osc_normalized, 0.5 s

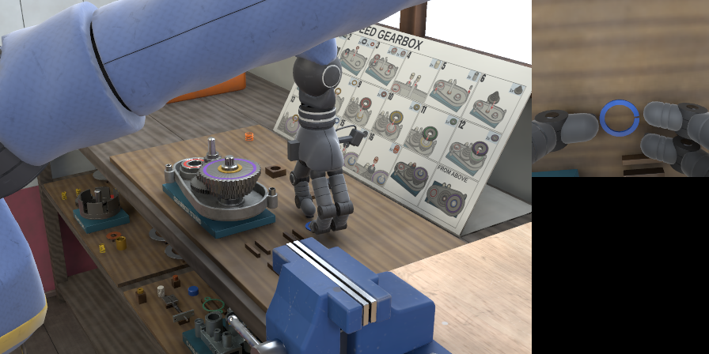R 623 -281 22, -1 0 -100, -51 -86 0, 37, tips 0 -30 159, 15 29 160, -15 29 160. Base. Camera -298 -922 597, 71 58 -40, 62 -78 -2

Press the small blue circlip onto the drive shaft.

[0.000, -0.004, -0.053, 0.000, 0.000, 0.000, 0.53, 0.000, 0.016, -0.002, 0.000, -0.013, 0.004, 0.000, -0.014, 0.002, 0.000, 0.000, 0.000]
